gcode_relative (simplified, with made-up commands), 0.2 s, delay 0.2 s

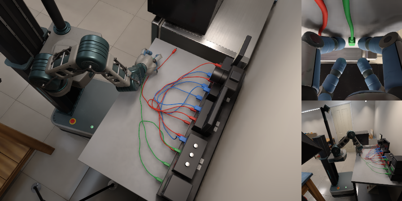R 434 165 32, 13 80 -59, -64 52 57, 37, tips 0 -28 157, 28 0 158, 0 28 157, -28 0 157. Base. Camera 588 -470 1035, -9 37 -93, 96 27 2

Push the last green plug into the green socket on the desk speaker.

G91 G1 X0.0 Y0.0 Z0.0 A0.0 B0.0 C0.0 S38.0
